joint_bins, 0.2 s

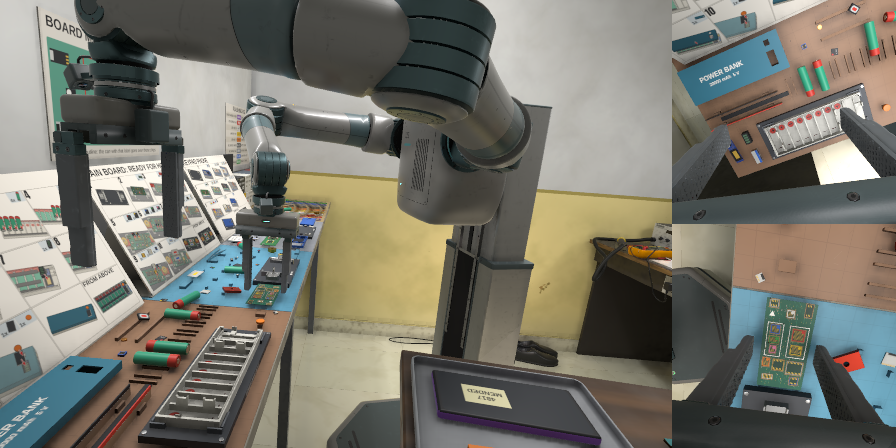R joints 96 1 -111 99 -88 69 21, 498 103 29, 0 0 -100, 97 -25 0, 70. L joints 101 50 -93 80 -84 97 3, 675 403 214, -1 0 -100, -47 -88 0, 128. Torso joints 713. Base. Camera 533 894 352, -22 -95 -21, -97 21 7

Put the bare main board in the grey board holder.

127 127 127 126 127 128 129 139 128 128 128 128 128 128 128 255 128 128 128 128
